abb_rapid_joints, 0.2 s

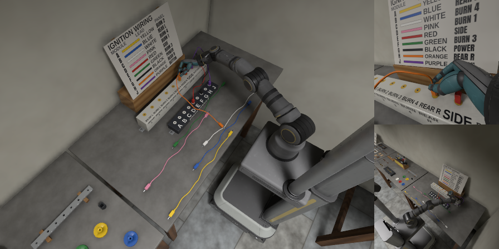R joints 17 71 -13 43 -94 -65 138, 689 -52 978, 5 81 -58, 100 0 9, 0, tips 13 31 105, 14 46 106, 5 37 60. Torso joints 579. Base. Camera 149 630 1873, 31 -43 -85, -81 -59 1
MoveAbsJ [17.3,70.5,-13.0,42.9,-94.3,-65.3,137.7], vmax, fine, tool0;
g_MoveTo 0.0;
Set_thumb [13.1,31.3,104.6];
Set_index [14.4,45.6,105.9];
Set_middle [5.2,36.9,59.8];
Set_torso [578.6];
Set_base [0.0,0.0,0.0];

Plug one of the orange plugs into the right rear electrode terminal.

MoveAbsJ [17.3,71.9,-12.9,41.7,-94.1,-65.0,137.5], vmax, fine, tool0;
Set_thumb [13.1,40.4,101.5];
Set_index [15.2,36.0,101.9];
Set_middle [5.2,36.9,57.7];
